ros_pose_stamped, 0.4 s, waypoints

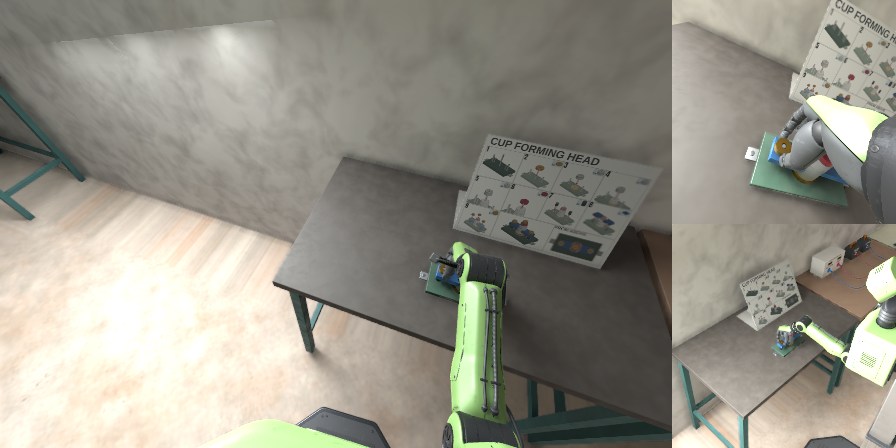R 571 -165 70, 5 17 -99, 96 -28 0, 11, tips 4 31 124, 18 68 125, 6 45 63, -10 43 55. Base. Camera 123 19 752, 60 15 -78, 25 -97 0
pose: {position: {x: 0.5709, y: -0.1652, z: 0.0702}, orientation: {x: -0.796, y: -0.600, z: -0.069, w: 0.052}}
gripper: {position: 0.0107}
thumb: {thumb_x: 0.0041, thumb_y: 0.0308, thumb_z: 0.1238}
index: {index_x: 0.0176, index_y: 0.0681, index_z: 0.1250}
middle: {middle_x: 0.0063, middle_y: 0.0449, middle_z: 0.0630}
ring: {ring_x: -0.0099, ring_y: 0.0428, ring_z: 0.0554}
base: {forward: 0.0000, left: 0.0000, turn_left: 0.000}

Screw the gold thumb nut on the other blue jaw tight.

pose: {position: {x: 0.5711, y: -0.1669, z: 0.0698}, orientation: {x: -0.797, y: -0.598, z: -0.069, w: 0.052}}
gripper: {position: 0.0271}
thumb: {thumb_x: 0.0130, thumb_y: 0.0181, thumb_z: 0.1238}
index: {index_x: 0.0163, index_y: 0.0764, index_z: 0.1249}
middle: {middle_x: 0.0063, middle_y: 0.0429, middle_z: 0.0700}
ring: {ring_x: -0.0099, ring_y: 0.0398, ring_z: 0.0614}
base: {forward: 0.0000, left: 0.0000, turn_left: -0.001}
